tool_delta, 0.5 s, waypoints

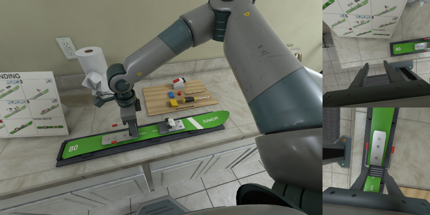R -120 455 306, 0 100 0, -24 0 97, 55. L -557 243 181, 0 100 0, 97 0 24, 56. Base. Head -14 46. Camera 525, 0 72 69, 100 0 0

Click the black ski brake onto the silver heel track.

R506494505500501500490 L500501500 B500500500 E500499
